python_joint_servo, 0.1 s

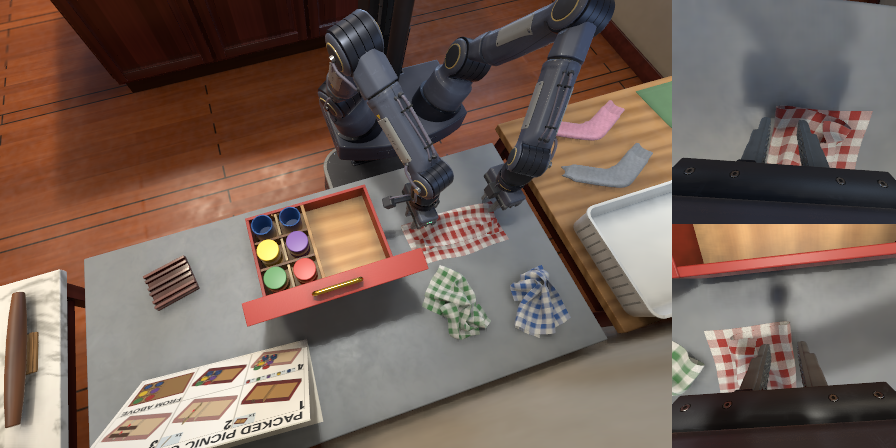R joints -26 32 -13 97 -15 58 -67, 467 -125 866, 0 0 -100, -100 1 0, 30. L joints -10 36 7 96 -28 57 -56, 476 118 836, 0 0 -100, 100 1 0, 30. Torso joints 410. Base. Camera 759 -421 1730, -37 10 -93, 29 96 -2
right.servo_j([-0.450, 0.560, -0.234, 1.688, -0.255, 1.007, -1.173])
right.gripper.move(0.030)
left.servo_j([-0.172, 0.628, 0.128, 1.684, -0.497, 0.995, -0.972])
left.gripper.move(0.030)
torso.move(0.410)
base.move(0.000, 0.000, 0.000)

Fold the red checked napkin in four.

right.servo_j([-0.433, 0.588, -0.231, 1.708, -0.260, 0.958, -1.179])
left.servo_j([-0.173, 0.627, 0.128, 1.683, -0.497, 0.996, -0.971])
